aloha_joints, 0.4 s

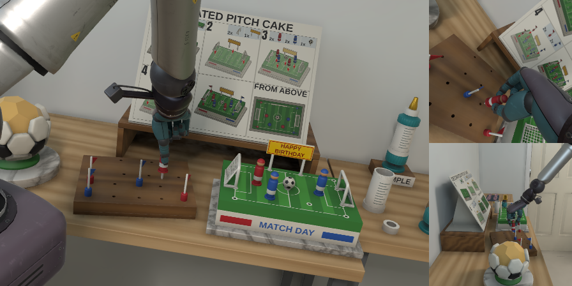R joints 37 43 32 110 1 0 -50, 564 -34 104, 7 -12 -99, 88 47 0, 5, tips 15 33 125, 16 61 126, 6 44 66, -10 41 58, -21 40 53. Torso joints 715. Camera -269 -376 540, 88 25 -40, 34 -93 15
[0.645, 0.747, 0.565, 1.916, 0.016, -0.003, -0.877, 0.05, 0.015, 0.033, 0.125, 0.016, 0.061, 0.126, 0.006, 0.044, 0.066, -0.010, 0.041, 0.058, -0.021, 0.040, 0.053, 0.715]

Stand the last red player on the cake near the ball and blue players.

[0.806, 0.568, 0.654, 1.854, 0.083, 0.243, -0.886, 0.00, 0.016, 0.044, 0.122, 0.017, 0.051, 0.122, 0.006, 0.044, 0.063, -0.011, 0.042, 0.057, -0.021, 0.041, 0.051, 0.716]
